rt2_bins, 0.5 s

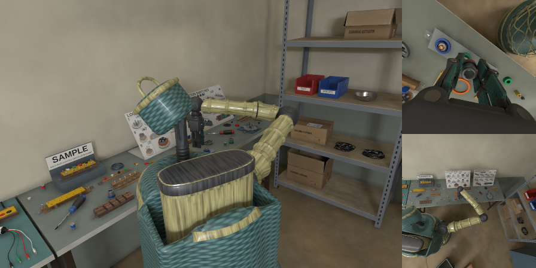R 585 -290 106, 1 -1 -100, -61 79 -1, 30. Base. Camera -663 253 735, 84 -38 -39, -43 -90 -6

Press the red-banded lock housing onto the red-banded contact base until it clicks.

0 111 169 104 128 128 128 211 128 128 128
